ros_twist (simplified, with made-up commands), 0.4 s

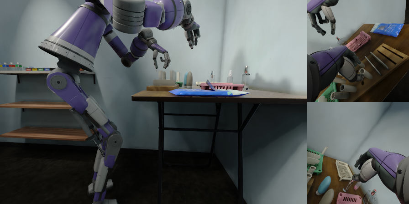R 517 -232 1001, 50 29 -82, 71 41 58, 24, tips 15 27 125, 23 66 125, 6 67 126, -10 40 66. L 368 -129 885, 1 0 -100, -68 74 -1, 36, tips 15 -22 124, 24 -72 125, 7 -73 125, -10 -40 66. Base. Camera -24 -887 806, 41 90 -16, 91 -41 0

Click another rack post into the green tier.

right_twist: {linear: {x: 0.000, y: 0.000, z: 0.000}, angular: {x: 0.00, y: 0.00, z: 0.00}}
right_gripper: {position: 0.024}
right_thumb: {thumb_x: 0.000, thumb_y: 0.000, thumb_z: 0.000}
right_index: {index_x: 0.000, index_y: 0.000, index_z: 0.000}
right_middle: {middle_x: 0.000, middle_y: 0.000, middle_z: 0.000}
right_ring: {ring_x: 0.000, ring_y: 0.000, ring_z: 0.000}
left_twist: {linear: {x: 0.000, y: -0.001, z: -0.004}, angular: {x: 0.00, y: 0.00, z: 0.00}}
left_gripper: {position: 0.036}
left_thumb: {thumb_x: 0.000, thumb_y: 0.000, thumb_z: 0.000}
left_index: {index_x: 0.000, index_y: 0.000, index_z: 0.000}
left_middle: {middle_x: 0.000, middle_y: 0.000, middle_z: 0.000}
left_ring: {ring_x: 0.000, ring_y: 0.000, ring_z: 0.000}
cmd_vel: {linear: {x: 0.000, y: 0.000}, angular: {z: 0.000}}
